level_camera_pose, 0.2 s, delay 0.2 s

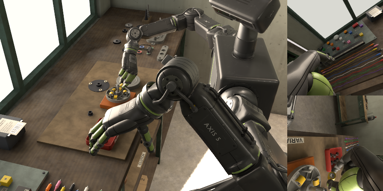R -83 838 1225, -50 84 -20, 36 -1 -93, 6, tips 15 31 124, 15 62 126, 6 43 72, -10 40 64, -22 39 58. L -37 519 519, 0 100 0, 99 0 -12, 96, tips 15 12 123, 21 -106 124, 4 -106 125, -13 -107 122, -28 -104 102. Base. Camera 976, 1 59 81, 100 -1 0
R479710556450584480536499407006t500500500i500500500m500500500r500500500l500500500 L491630380500600500599500488096t500500500i500500500m500500500r500500500l500500500 B500500500

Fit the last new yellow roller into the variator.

R481714556445573460558499419003t500502500i500498500r500500501
